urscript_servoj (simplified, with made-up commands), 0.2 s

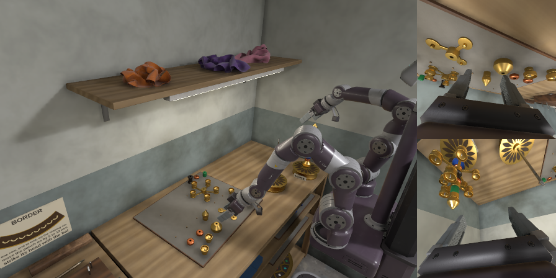R joints 15 -18 -7 121 1 47 -1, 372 -270 379, 60 -15 -79, 25 97 0, 94. L joints 18 2 41 114 -3 -14 2, 454 317 72, 58 18 -80, -30 95 0, 65. Torso joints 592. Base. Camera -61 1011 843, 60 -67 -43, -74 -67 2
right: servoj([0.2652, -0.3223, -0.1244, 2.1040, 0.0164, 0.8235, -0.0207])
right: rq_move(0)
left: servoj([0.3209, 0.0436, 0.7130, 1.9840, -0.0530, -0.2505, 0.0366])
left: rq_move(78)
set_torso([0.592])
set_base([0.000, 0.000, 0.0000])

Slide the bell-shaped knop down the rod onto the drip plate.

right: servoj([0.2647, -0.3221, -0.1244, 2.1038, 0.0141, 0.8238, -0.0187])
left: servoj([0.3956, 0.0926, 0.7044, 1.9242, 0.0222, -0.2358, -0.0236])
